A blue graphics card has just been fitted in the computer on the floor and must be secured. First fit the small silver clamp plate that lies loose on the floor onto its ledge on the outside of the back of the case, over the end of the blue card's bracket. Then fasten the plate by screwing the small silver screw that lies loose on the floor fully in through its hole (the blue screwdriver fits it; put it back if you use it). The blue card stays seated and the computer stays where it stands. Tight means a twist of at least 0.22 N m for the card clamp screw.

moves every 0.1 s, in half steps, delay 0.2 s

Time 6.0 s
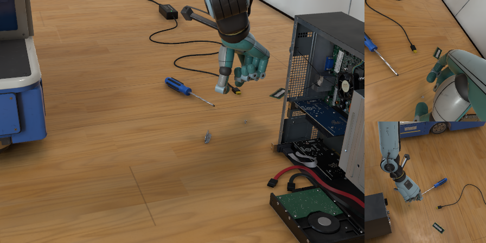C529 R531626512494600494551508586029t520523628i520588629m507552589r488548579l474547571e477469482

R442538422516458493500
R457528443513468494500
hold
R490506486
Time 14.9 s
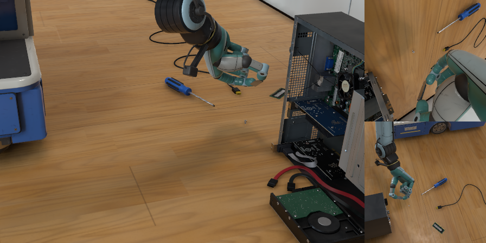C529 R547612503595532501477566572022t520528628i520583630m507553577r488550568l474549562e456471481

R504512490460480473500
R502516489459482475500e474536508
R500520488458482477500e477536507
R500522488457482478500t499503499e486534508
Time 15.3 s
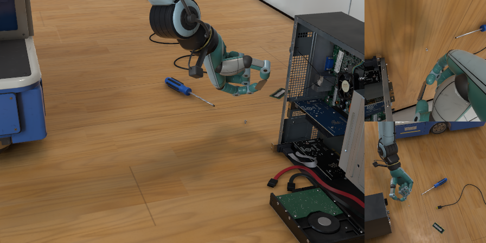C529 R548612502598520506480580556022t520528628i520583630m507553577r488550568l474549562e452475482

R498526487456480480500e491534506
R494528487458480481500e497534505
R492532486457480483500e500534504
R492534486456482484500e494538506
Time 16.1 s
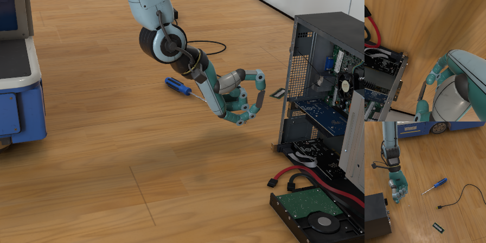C529 R547621499597505522492599510022t519528628i520583630m507553577r488550568l474549562e449488484

hold
R500500500497500501500
hold
hold
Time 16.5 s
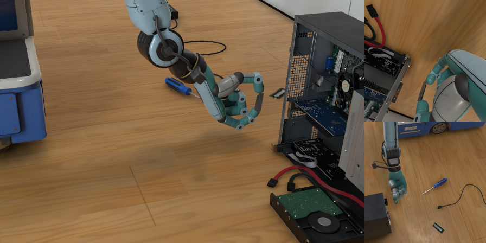C529 R547622499597505523493600506022t519528628i520583630m507553577r488550568l474549562e448488484

hold
R516502493498502499500
R530502486
R543504480497504498500
R546504479494504499500e519518493
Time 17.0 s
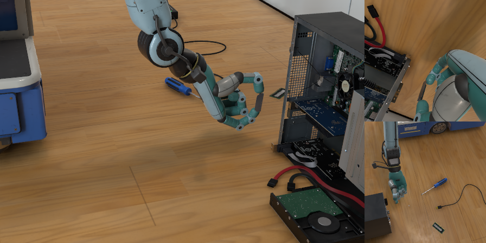C529 R548622498597505522493600505022t519528628i520583630m507553577r488550568l474549562e449489484

R546504479e528512493
R540504480496502500500e528510493
R535502482
R528500485
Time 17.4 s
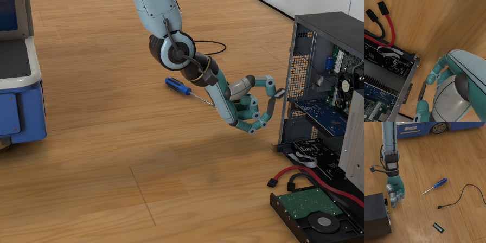C529 R555622495598505521494600503022t519528628i520583630m507553577r488550568l474549562e452492483

hold
hold
hold
hold
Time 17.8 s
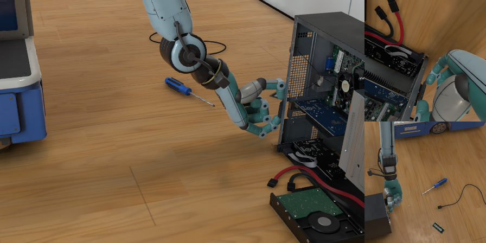C529 R559623493598505520495600502022t519528628i520583630m507553577r488550568l474549562e453493482

hold
R501500498
R502500497
R503500495
hold
R501498494
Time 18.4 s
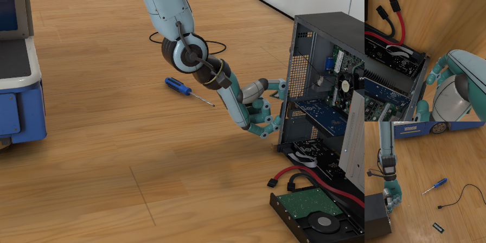C529 R559623492598505520494600502022t519528628i520583630m507553577r488550568l474549562e453493482

R501498494
hold
hold
hold
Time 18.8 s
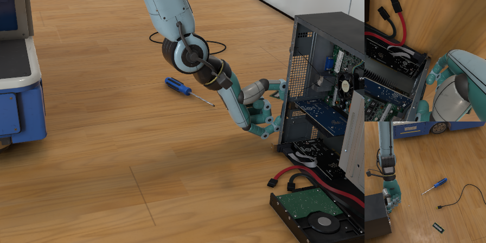C529 R560623492598505520494600502022t518528628i520583630m507553577r488550568l474549562e454493481

R503498499
hold
R504496500
hold
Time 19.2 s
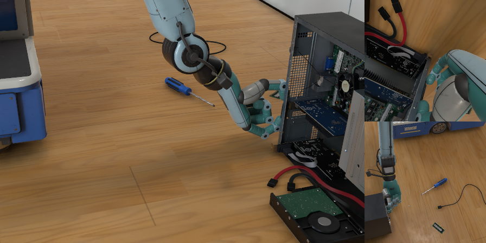C529 R560623492598505520494600502022t518528628i520583630m507553577r488550568l474549562e454493481

hold
R503498499
R504498500
R506498501
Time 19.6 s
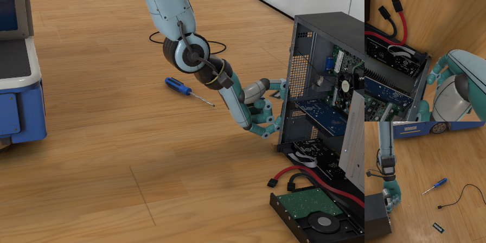C529 R560622492598505520494600502022t518528628i520583630m507553577r488550568l474549562e454493481

R506498501
R506498501
hold
Rt502503498i501495499
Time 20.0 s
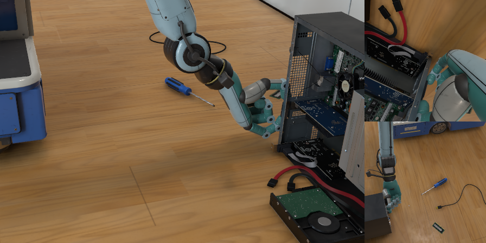C529 R560622492598505520494600502022t518528628i520583630m507553577r488550568l474549562e454493481

R500500500
hold
hold
hold
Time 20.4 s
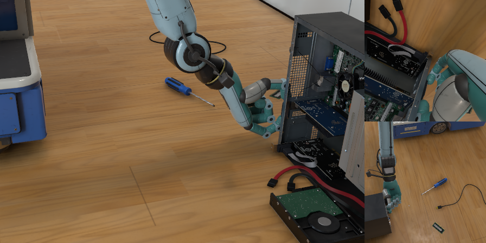C529 R560622492598505520494600502022t519528628i520583630m507553577r488550568l474549562e454493481

hold
hold
R499498497
hold
R498498496
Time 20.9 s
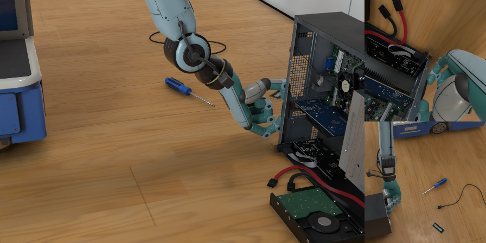C529 R560622492598505520494600502022t519528628i520583630m507553577r488550568l474549562e454493481

hold
R497500498
hold
hold
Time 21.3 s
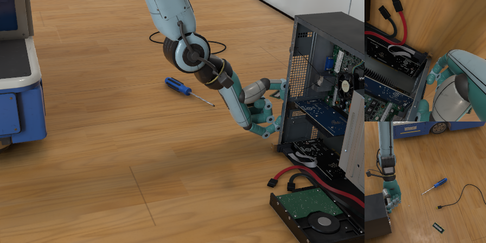C529 R560622492598505520494600502022t519529627i520583631m507553577r488550568l474549562e454493481

hold
hold
hold
hold
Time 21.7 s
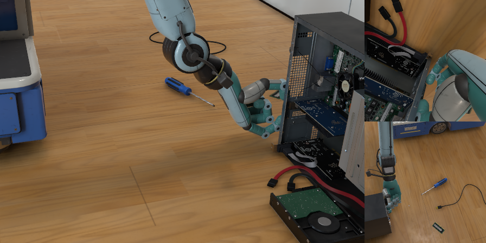C529 R560622492598505520494600502022t519528627i520583631m507553577r488550568l474549562e454493481

hold
hold
hold
R499500502
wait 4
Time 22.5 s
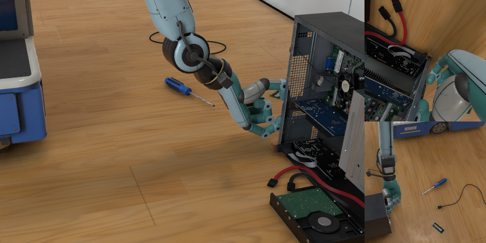C529 R560622492598505520494600502022t520528628i520583631m507553577r488550568l474549562e454493481

hold
R502498501
hold
R504498500
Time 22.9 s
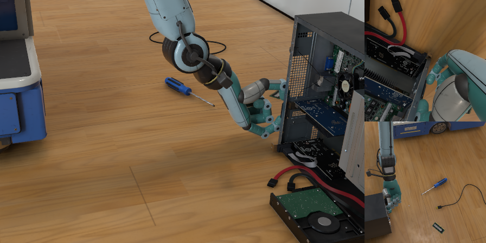C529 R560622492598505520494600502022t520528628i520583631m507553577r488550568l474549562e454493481

R504500500
R504500500
R504500500
Rt500502500
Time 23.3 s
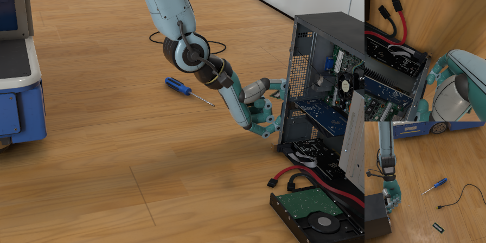C529 R560622492598505520494600502022t520528628i520583631m507553577r488550568l474549562e454493481

hold
hold
R500498500
R498498499
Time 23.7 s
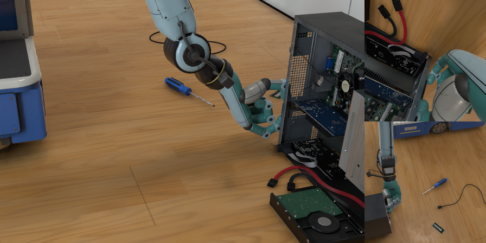C529 R560622492598505520494600502022t520528628i520583631m507553577r488550568l474549562e454493481

R498496499
R497496498
hold
R497498498
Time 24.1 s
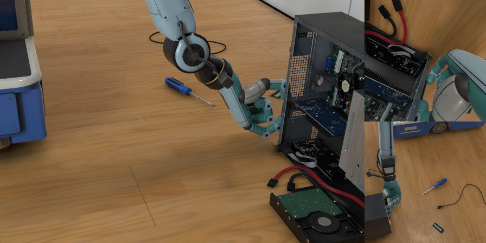C529 R560622492598505520494600502022t520528628i520583630m507553577r488550568l474549562e454492481

R498498499
hold
hold
hold
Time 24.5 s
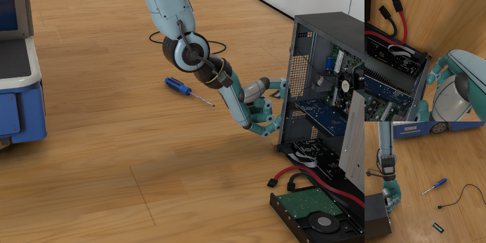C529 R560622492598505520494600502022t520528628i520583630m507553577r488550568l474549562e454492481

R500500500
hold
R502502501
hold
hold
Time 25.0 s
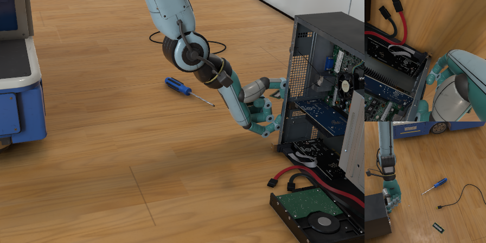C529 R560622492598505520494600502022t520528628i520583630m507553577r488550568l474549562e454492481

hold
R500498500
hold
hold
